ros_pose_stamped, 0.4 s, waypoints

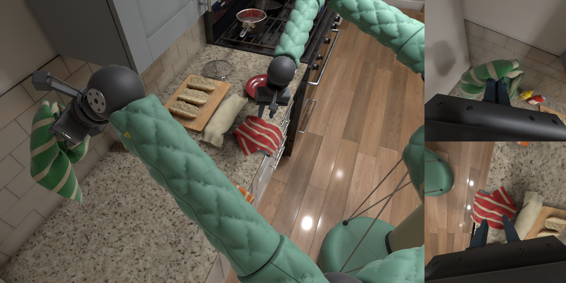R 652 -207 636, 16 -8 -98, 98 11 15, 32. L 1109 178 985, 84 -14 -53, -16 -99 0, 4. Base. Camera 736 530 1366, 11 -64 -76, -99 -7 -8
right_pose: {position: {x: 0.6517, y: -0.2072, z: 0.6357}, orientation: {x: 0.667, y: 0.739, z: 0.025, w: 0.087}}
right_gripper: {position: 0.0318}
left_pose: {position: {x: 1.1089, y: 0.1782, z: 0.9851}, orientation: {x: 0.871, y: -0.070, z: 0.484, w: 0.041}}
left_gripper: {position: 0.0036}
base: {forward: 0.0000, left: 0.0000, turn_left: 0.000}

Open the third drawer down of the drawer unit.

right_pose: {position: {x: 0.6540, y: -0.2069, z: 0.6343}, orientation: {x: 0.668, y: 0.739, z: 0.025, w: 0.085}}
left_pose: {position: {x: 1.1118, y: 0.1781, z: 0.9826}, orientation: {x: 0.874, y: -0.069, z: 0.480, w: 0.039}}
left_gripper: {position: 0.0010}
base: {forward: -0.0592, left: 0.0125, turn_left: 0.000}
